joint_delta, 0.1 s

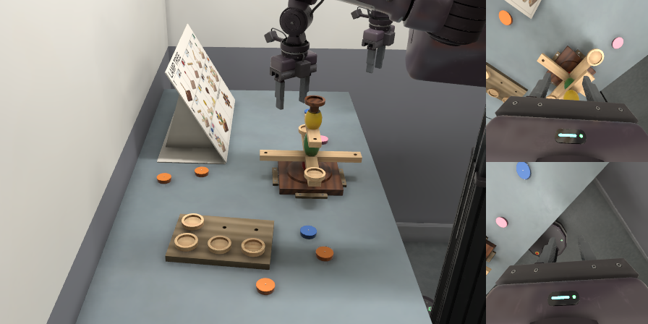R joints 80 118 -100 134 -73 -10 -51, 214 -429 172, 0 0 -100, -42 -91 0, 43. L joints 101 5 -109 100 -71 8 144, 394 -40 202, 0 0 -100, -64 -77 0, 63. Torso joints 825. Base. Camera 166 1192 764, 24 -83 -51, -96 -28 1

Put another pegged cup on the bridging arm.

R499500498498503499497500 L501589467521515489428500 T501 B500500500
